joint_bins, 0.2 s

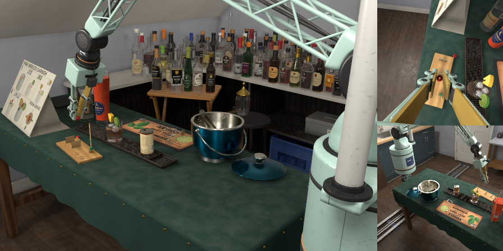R joints -6 62 72 -5 22 11, 1128 98 930, 41 1 -91, -2 -100 -2, 18. Torso joints 236. Base. Camera -292 931 1470, 65 -68 -35, -72 -70 1

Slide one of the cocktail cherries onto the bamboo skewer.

125 116 149 97 124 186 24 128 128 128 128
